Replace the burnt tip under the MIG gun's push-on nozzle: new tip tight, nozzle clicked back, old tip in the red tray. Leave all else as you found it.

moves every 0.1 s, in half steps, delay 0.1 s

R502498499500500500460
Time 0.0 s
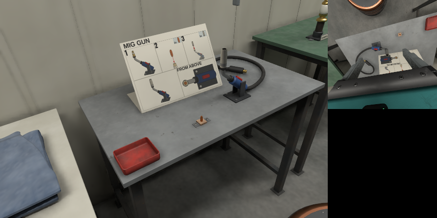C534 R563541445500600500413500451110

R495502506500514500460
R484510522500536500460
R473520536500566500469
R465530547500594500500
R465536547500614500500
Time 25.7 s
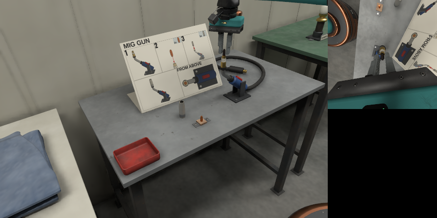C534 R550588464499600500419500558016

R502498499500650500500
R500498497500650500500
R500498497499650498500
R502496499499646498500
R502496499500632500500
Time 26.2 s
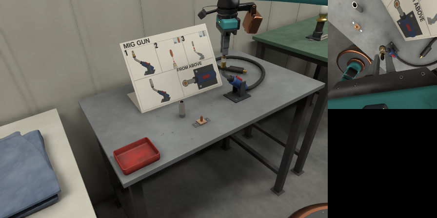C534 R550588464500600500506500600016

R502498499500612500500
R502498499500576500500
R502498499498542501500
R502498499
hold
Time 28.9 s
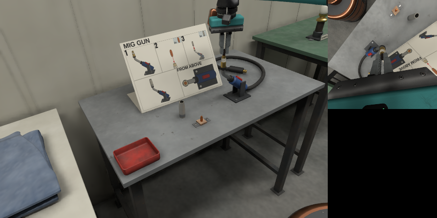C534 R550588464500600500401500489008

R503496498500348500500
R503496498500348500500
R503496498500346500500
R503496498500346500500
R503496498500346500500
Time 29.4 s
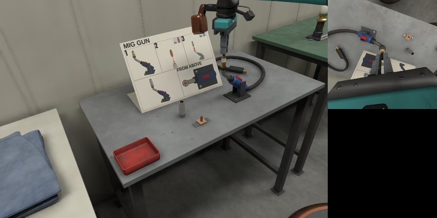C534 R550588464500600500458500409008

R503496498500348500500
R503496498500348500500
R503496498500348500500
R503496498500348500500
R503496498500350500500
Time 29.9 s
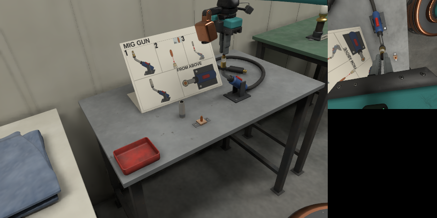C534 R550588464500600500557501418008

R503496498500384500500
hold
R502496499499470498500
hold
hold
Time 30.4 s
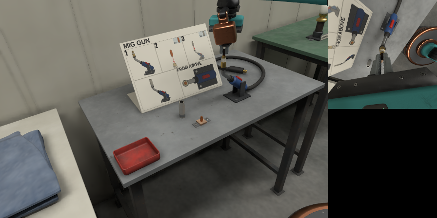C534 R550588464500600500594500465008

hold
R503496498500518500510
R503498498500540500508
R502498499500578500500
R502500499500608500500
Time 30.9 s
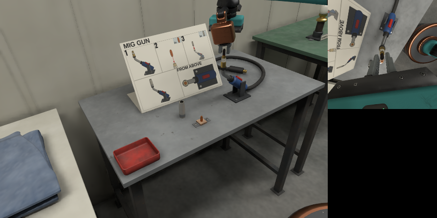C534 R550588464500600500591500459018

R500498500500632500500
R502498499501642502500
R502498499501648502500
R502498499501648502500
R502498499500648500500
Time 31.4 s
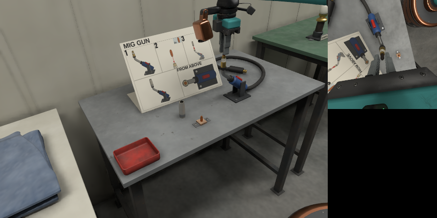C534 R550588464500600500521500402016

R502498499500648500500
R502498499500648500500
R503496498501648502500
R503496498501648502500
R503498498500648500500
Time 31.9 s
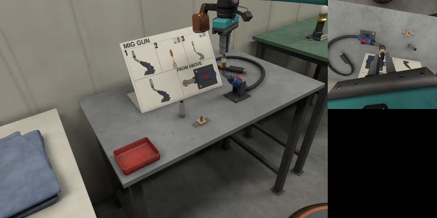C534 R550588464500600500429500429016

R502498499500650500500
R500498500500650500500
R502498499500648500500
R500498497500648500500
R500498497500648500500
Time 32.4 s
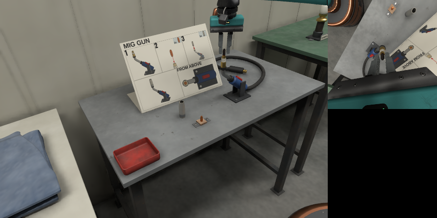C534 R550588464500600500402500522016

R502498499500648500500
R502496499500648500500
R502496499500648500500
R502496499499648498500
R502498499499648498500
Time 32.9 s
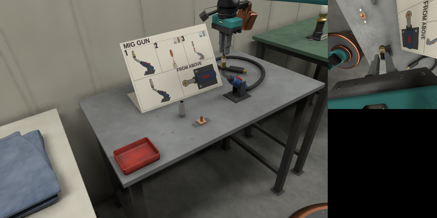C534 R550588464499600500466499594016

R502498499500646500500
R502498499500632500500
R502498499500614500500
R502498499498578501500
hold
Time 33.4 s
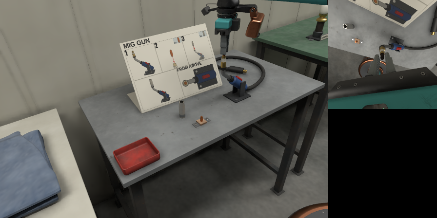C534 R550588464500600500553500585016

hold
hold
hold
hold
R502498499500500500484
hold
